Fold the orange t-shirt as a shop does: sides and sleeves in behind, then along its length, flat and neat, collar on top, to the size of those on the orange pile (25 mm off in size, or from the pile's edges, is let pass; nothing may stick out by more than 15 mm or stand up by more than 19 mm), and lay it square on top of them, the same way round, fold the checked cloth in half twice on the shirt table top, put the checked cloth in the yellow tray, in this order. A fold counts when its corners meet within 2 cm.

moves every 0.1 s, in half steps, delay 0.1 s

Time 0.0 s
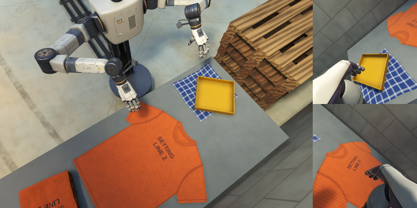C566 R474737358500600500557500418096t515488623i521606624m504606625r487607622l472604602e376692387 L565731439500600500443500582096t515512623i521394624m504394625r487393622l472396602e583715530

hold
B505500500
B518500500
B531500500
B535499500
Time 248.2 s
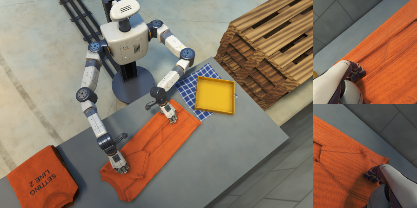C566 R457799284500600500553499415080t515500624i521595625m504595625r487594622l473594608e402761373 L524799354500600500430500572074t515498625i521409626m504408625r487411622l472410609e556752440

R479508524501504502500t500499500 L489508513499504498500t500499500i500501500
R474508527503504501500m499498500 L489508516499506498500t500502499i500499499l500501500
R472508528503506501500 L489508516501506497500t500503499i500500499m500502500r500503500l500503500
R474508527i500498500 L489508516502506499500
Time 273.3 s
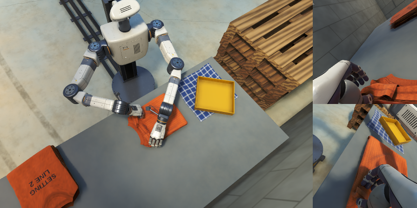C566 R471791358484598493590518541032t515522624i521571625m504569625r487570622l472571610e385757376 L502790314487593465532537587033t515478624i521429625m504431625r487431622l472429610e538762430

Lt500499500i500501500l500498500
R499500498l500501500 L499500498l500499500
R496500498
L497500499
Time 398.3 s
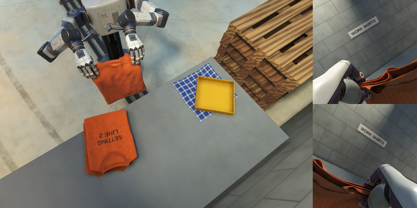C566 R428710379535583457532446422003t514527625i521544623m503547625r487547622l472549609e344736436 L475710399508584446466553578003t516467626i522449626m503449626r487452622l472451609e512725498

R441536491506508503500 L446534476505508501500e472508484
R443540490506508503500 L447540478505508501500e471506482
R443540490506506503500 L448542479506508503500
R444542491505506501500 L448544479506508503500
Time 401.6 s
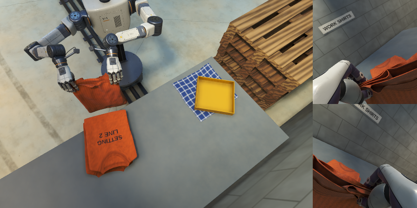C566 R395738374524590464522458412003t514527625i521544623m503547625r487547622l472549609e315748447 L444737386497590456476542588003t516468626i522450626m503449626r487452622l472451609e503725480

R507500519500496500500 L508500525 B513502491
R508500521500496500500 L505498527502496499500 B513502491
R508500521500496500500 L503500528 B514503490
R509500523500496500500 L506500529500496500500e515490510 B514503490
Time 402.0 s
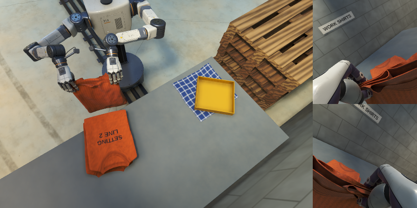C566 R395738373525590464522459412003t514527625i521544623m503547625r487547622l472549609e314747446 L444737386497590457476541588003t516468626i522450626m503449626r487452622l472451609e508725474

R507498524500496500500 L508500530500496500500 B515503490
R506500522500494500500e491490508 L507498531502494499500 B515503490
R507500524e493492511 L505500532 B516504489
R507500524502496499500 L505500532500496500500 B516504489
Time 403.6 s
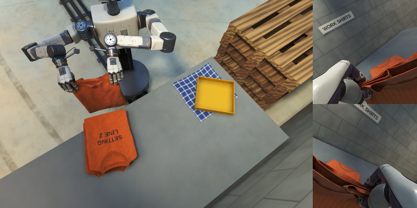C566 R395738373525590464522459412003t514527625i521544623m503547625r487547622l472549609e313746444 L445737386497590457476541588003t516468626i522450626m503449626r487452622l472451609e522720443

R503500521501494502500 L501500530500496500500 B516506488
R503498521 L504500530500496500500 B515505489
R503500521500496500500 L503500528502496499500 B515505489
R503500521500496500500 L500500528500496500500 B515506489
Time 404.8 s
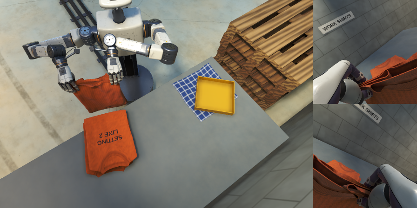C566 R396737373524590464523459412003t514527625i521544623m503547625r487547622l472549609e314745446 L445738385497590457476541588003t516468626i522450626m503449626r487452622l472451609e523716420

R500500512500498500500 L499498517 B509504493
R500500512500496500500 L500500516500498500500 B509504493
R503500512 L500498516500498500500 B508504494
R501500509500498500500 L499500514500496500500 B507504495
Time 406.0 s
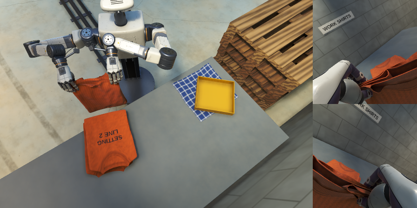C566 R395737373524590464522459412003t514527625i521544623m503547625r487547622l472549609e314744449 L444737386497590457476541588003t516468626i522450626m503449626r487452622l472451609e520715411

hold
hold
hold
R499504498503500501500 L501504497503500501500e504496502
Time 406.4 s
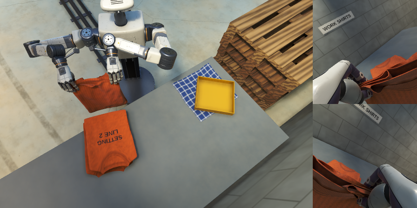C566 R395737373525590464523459412003t514527625i521544623m503547625r487547622l472549609e314745449 L444737386497590457476541588003t516468626i522450626m503449626r487452622l472451609e520715410

R501508497508500502500 L501508497508500502500e508492505
R502512496511500503500 L501510497511500503500e509494504
R503514494516500504500 L502514496516500504500e511496503
R503520494520500507500 L503520494519500505500e516496504
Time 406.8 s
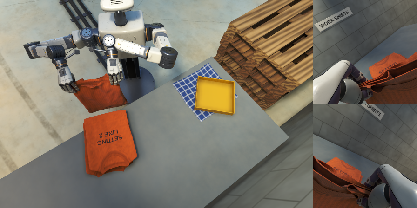C566 R395739373523592469524464410003t514527625i521544623m503547625r487547622l472549609e315745447 L444739386496592462476536590003t516468626i522450626m503449626r487452622l472451609e521714411

R502524492523500507500 L504524491523500507500e518492508
R502526492525500506500 L502526492525500506500e519488509
R501526490526500505500 L502526492526500508500e518492508
R501526490526500505500 L502526492526500508500e518492508
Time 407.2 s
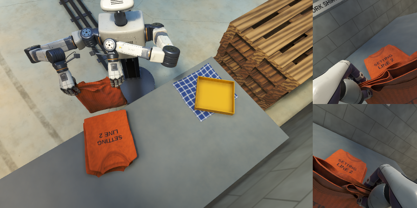C566 R396744372519597485525480405003t514527625i521544623m503547625r487547622l472549609e318745439 L445744385492597478474520595003t516468626i522450626m503449626r487452622l472451609e524713412

R503526489525500506500 L504526491525500506500e516494507
R504526491526500508500 L503526489525500506500e513504502
R503528489526500508500 L503526489527500507500
R502528487525500506500 L503528489527500507500
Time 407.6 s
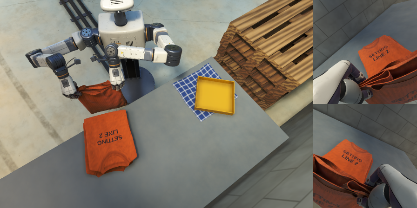C566 R396750371514599503525499403003t514527625i521544623m503547625r487547622l472549609e322746432 L445750383487599495473501596003t516468626i522450626m503449626r487452622l472451609e527712413

R504528486525500506500 L504528486525502506500
R504528486526500508500 L504528486525500506500
R504528486526500508500 L505528485525500506500
R504530484525500506500 L505528485526500508500
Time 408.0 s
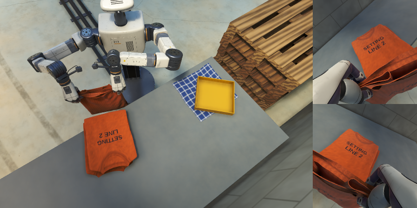C566 R396756369510597520525517405003t514527625i521544623m503546625r487547622l472549609e326746425 L445756381482598513474483595003t516468626i522450626m503450626r487452622l472451609e529718411

R504530484525500506500 L504530484526500508500
R504530484525500506500 L503530482525500506500
R505528481525500506500 L505530481525500506500
R505530481525500506500 L505530481525500506500
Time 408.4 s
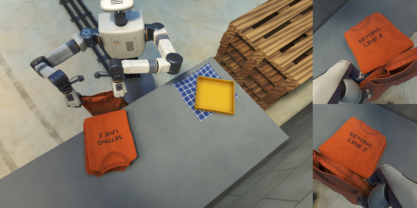C566 R397762366506593537524535409003t514527625i521544623m503546625r487547622l472549609e332747418 L446762379478593530475465590003t516468626i522450626m503450626r487452622l472451609e530725409

R506530478526500508500 L507530480525500506500
R507530477526500508500e532490467 L506530478525500506500
R506530475525500506500e529482471 L506530475525500506500
R506528475522500506500e530478476 L507530473525500506500e496516498
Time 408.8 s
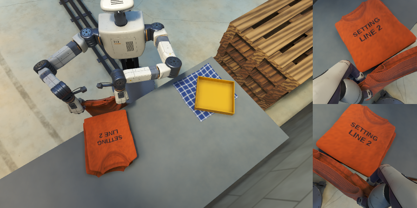C566 R398768362501585553522552417003t514527625i521544623m503546625r487547622l472549609e338747411 L447768375473585546477448583003t516468626i522450626m503450626r487452622l472451609e529732408

R507528473522500506500e533480473 L507528473522500506500e487520494
R508526470520500507500e540480469 L508526470519500505500
R508522467519500505500e541478471 L508524467519500505500
R510520466515500505500 L510520466516500504500
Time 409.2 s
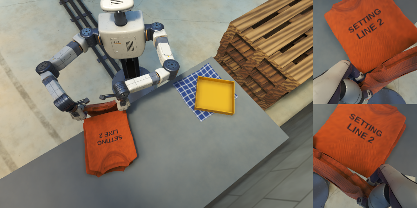C566 R399773357498575566519565426003t514527625i521544623m503546625r487547622l472549609e345743406 L449773369470576558480435574003t516468626i522450626m503450626r487452622l472451609e526736406

R510516466512500505500 L508518467514500504500
R509514464511500503500 L508512467511500503500
R507512465508500502500 L509510464508500502500
R509510464505500501500 L509508464
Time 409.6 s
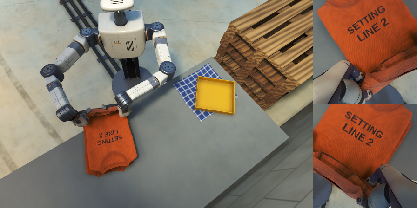C566 R401776350496569573517572433003t514527625i521544623m503546625r487547622l472549609e355742400 L450776363469569565482428567003t516468626i522450626m503450626r487452622l472451609e521739405

R509506464 L509508464503500501500
R509504464 L509506464
R509506464 L509506464
R509506464497500499500 L509504464497498499500
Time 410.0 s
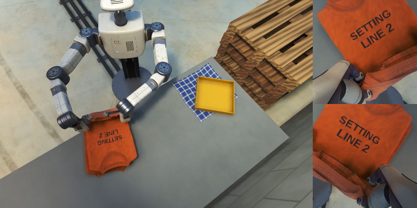C566 R403777342496567574517573434003t514527625i521544623m503546625r487547622l472549609e364741396 L452778355468567567482426565003t516468626i522450626m503450626r487452622l472451609e515740404

R509504464495500499500 L509504464495498499500
R509502464490500499500 L509502464489500497500e478484499
R510500466486500496500 L509500464486500496500e485478502
R510500466484500496500 L509500464484500496500e493484504
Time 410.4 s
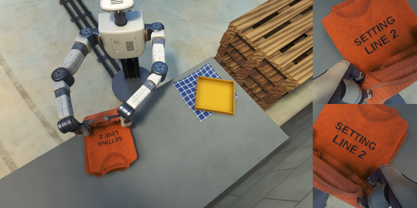C566 R405779335496571571518570431003t514527625i521544623m503546625r487547622l472549609e372740393 L454779348469571564481430569003t516468626i522450626m503450626r487452622l472451609e510738404

R507500465484500496500 L509500464482500497500e496490500
R509500464482500497500 L509500464482500497500
R510500466482500497500 L510500466482500497500
R508500467481500495500 L510500466481498495500
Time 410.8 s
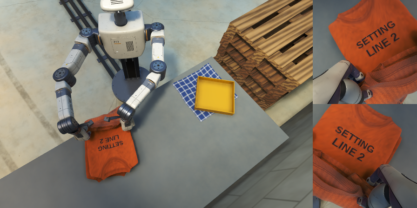C566 R407779328499579562520561423003t514527625i521545624m503547625r487547622l472549609e375740392 L456779341471579555480439577003t516468626i522450626m503450626r487452622l472451609e508736404

R507500465481500495500 L509500464481498495500
R507500465481500495500 L507500465481500495500
R509502464481500495500 L507500465481500495500
R510502466481500495500 L510500466481500495500
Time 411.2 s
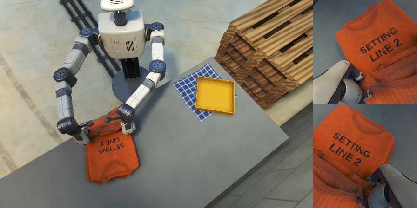C566 R409779320501586551522549416003t514527625i522545624m503547626r487547622l472549609e375740392 L458779333474586544477450584003t516468626i522450626m503449626r487452622l472451609e508735404

R510500466481500495500 L509500464480500493500
R508500467480500493500 L507500465481500495500
R507500465480500493500 L508500467481500495500
R507500468484502496500 L508502470482500497500
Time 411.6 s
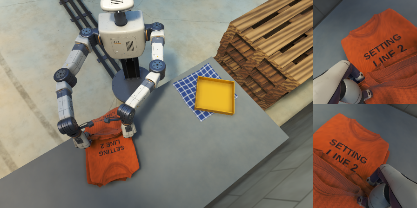C566 R411779313505592539524537410003t514528625i522545624m503547626r487547622l472549609e375741392 L460779326477592532476463590003t516468626i522449626m503449626r487452622l472451609e508735404

R506500475486502496500 L506502475485500497500
R506500483487500498500 L505502481489498497500
R504502486492500498500 L504500486492498498500
R502502492495500499500 L502500492495500499500
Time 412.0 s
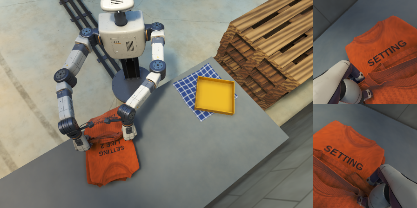C566 R412779308507595530524528407003t514528625i522546624m503547626r487547622l472549609e375742392 L461780321479595523475472593003t516468626i522449626m503449626r487452622l472451609e508735404

hold
R500500500
hold
hold
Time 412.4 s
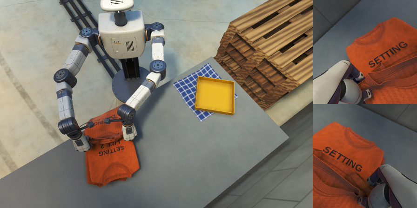C566 R412780308507596529524526407003t514528625i522546624m503547626r487547622l472549609e375742392 L462780320479595522475473593003t516468626i522449626m503449626r487452622l472451609e509735404

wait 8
R501498497 L501498497
R500494493497500499500 L501494495497500499500
R503490489495500499500 L501490490495500499500
R502488487494500497500 L502488487492500498500
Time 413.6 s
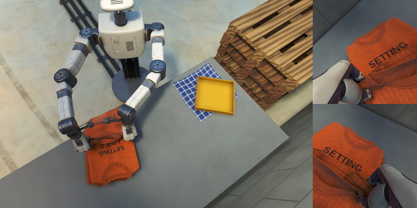C566 R412779307508596528524526406003t514528625i522546624m503547626r487547622l472549609e375742392 L462779320480596521475474593003t516468626i522449626m503449626r487452622l472451609e508735404

R504488484492500498500 L504488484489500497500
R505488481489500497500 L507488480488500495500
R507488477486500496500 L507488477486500496500
R505488476486500496500 L505488476486500496500
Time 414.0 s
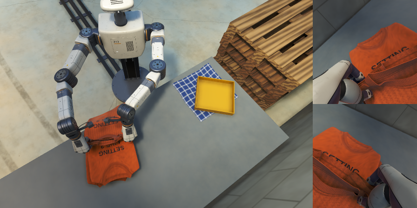C566 R413777304509597523525520405003t514528625i522546624m503547626r487547622l472549609e376741392 L463777317482597515474481595003t516468626i522449626m503449626r487452622l472451609e508734404

R505490476486500496500 L505490476486500496500
R506492475485500497500 L505492476486500496500
R506494475484500496500 L506494475485500497500
R506496475485500495500 L505496476485500497500
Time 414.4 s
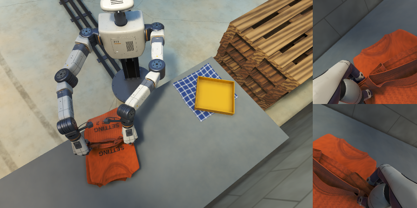C566 R414775299512598513525510404003t514528625i522546624m503547626r487547622l472549609e377741392 L464775312484599506474490596003t516468626i522449626m503449626r487452622l472451609e507733404

R506498475486500496500 L506498475485500495500
R506500475486500496500 L506498475485500495500
R506500475485500497500 L505498474485500497500
R506500475484502496500 L506500475485500497500
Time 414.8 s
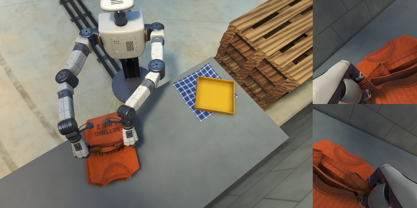C566 R416774293514599503526500403003t514528625i522546624m503548626r487547622l472549609e377742391 L465774306487599496474501597003t516467626i522449626m503449626r487452622l472451609e507734404

R506500478486500496500 L506502478486500496500
R503500482489500497500 L505502481489500497500
R504500486492500498500 L504500486492500498500
R503502489495500499500 L504500491495498499500
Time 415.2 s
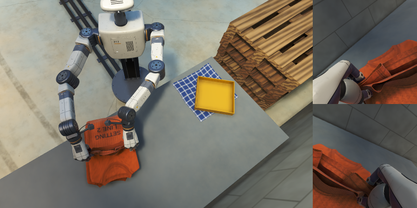C566 R417774289517598494525490404003t514528625i522546624m503548626r487547622l472549609e378744391 L466774301489598487474510596003t516467626i522449626m503449626r487452622l472451609e507735404

L501500495
hold
hold
hold
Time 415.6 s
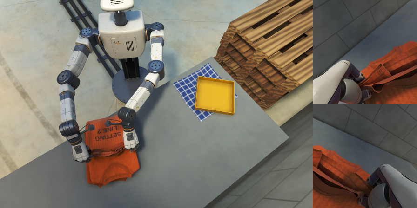C566 R418774287517598492525488404003t514528625i522546624m503548626r487547622l472549609e378744391 L467774300489598484474512596003t516467626i522449626m503449626r487452622l472451609e506735404

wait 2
R501500497497500499500 L502500496497500499500
R501502495495500499500 L503502494495500499500
R503502489492500498500 L503504489492500498500
R504504486492500498500e500500500 L504506486492502498500e499504498
